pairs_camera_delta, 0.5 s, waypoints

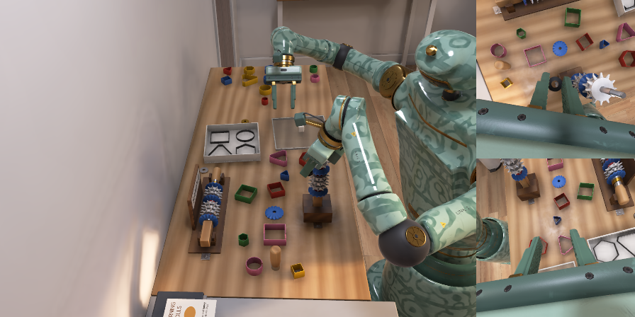R 145 -169 1395, 0 100 -4, -100 0 8, 45. L 176 26 1108, -30 58 76, 56 -54 63, 20. Base. Camera 937, -6 -79 -61

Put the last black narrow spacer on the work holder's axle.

R: position x=-3 y=-3 z=+8 rotation rx=-0.2 ry=-0.1 rz=+0.2 | L: position x=+61 y=-75 z=-4 rotation rx=-1.6 ry=+9.5 rz=+3.1 grip=-20 | base forward=+0 left=+0 turn_left=+0.0
